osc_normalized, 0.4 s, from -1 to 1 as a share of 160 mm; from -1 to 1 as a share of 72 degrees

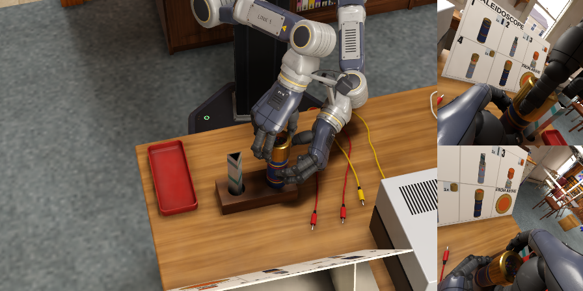R 581 -17 168, 0 1 -100, 69 -72 -1, 61, tips 15 9 125, 24 84 126, 7 85 126, -10 40 66, -21 39 60. L 580 -13 97, 17 -91 -37, -98 -18 0, 36, tips 15 -21 124, 23 -71 125, 6 -72 125, -10 -43 56, -22 -42 51. Base. Camera 1470 -126 1311, -62 -1 -79, 4 100 -4

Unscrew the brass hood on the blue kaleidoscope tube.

[0.000, 0.002, 0.002, -0.005, -0.002, -0.348, -0.26, 0.000, 0.000, 0.000, 0.000, 0.000, 0.000, 0.000, 0.000, 0.000, 0.000, 0.000, 0.000, 0.000, 0.000, 0.000, 0.001, 0.002, 0.000, 0.000, 0.000, 0.000, 0.56, 0.000, 0.000, 0.000, 0.000, 0.000, 0.000, 0.000, 0.000, 0.000, 0.000, 0.000, 0.000, 0.000, 0.000, 0.000, 0.000, 0.000, 0.000]
